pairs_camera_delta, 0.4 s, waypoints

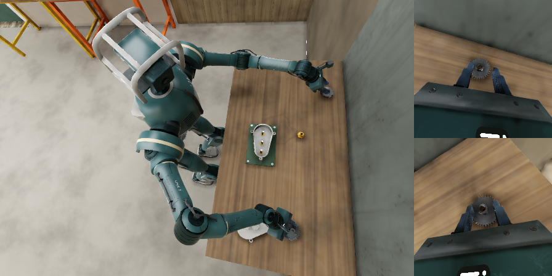R 356 389 870, 70 52 49, -47 85 -24, 44. L 601 -254 1047, 81 29 52, -11 93 -35, 42. Base. Camera 1031, -17 -37 -91

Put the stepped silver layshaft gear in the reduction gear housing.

R: position x=+0 y=+0 z=-1 rotation rx=+0.0 ry=+0.1 rz=+0.0 grip=-34 | L: position x=+0 y=+0 z=+0 | base forward=+0 left=+0 turn_left=+0.0
